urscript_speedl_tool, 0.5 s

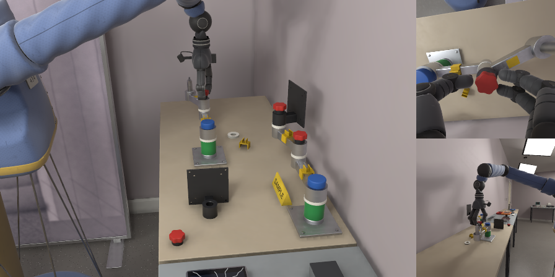R -34 545 1472, 0 100 -2, 9 2 100, 42, tips 0 -33 158, 15 31 160, -15 31 160. Base. Camera 712, -1 44 90, 100 3 0

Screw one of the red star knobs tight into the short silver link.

speedl(in_tool([-0.003, 0.003, 0.000, 0.00, 0.00, -1.79]), a=5)
rq_move(186)
set_thumb([0.000, 0.000, 0.000])
set_index([0.000, 0.000, 0.000])
set_middle([0.000, 0.000, 0.000])
set_base([0.000, 0.000, 0.000])
